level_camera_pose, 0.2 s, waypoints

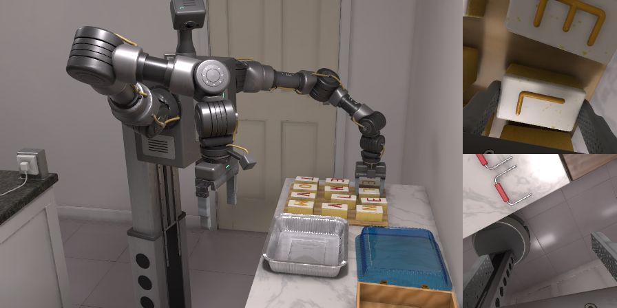R -43 513 1016, 0 100 0, -45 0 -89, 110. L 514 882 1868, 0 100 0, 99 0 -17, 81. Base. Camera 932, -1 35 94, 100 3 0
R489628504500600500455500411110 L629721717500600500599500483081 B500500500

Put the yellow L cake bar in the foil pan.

L629718717499600500599500483080
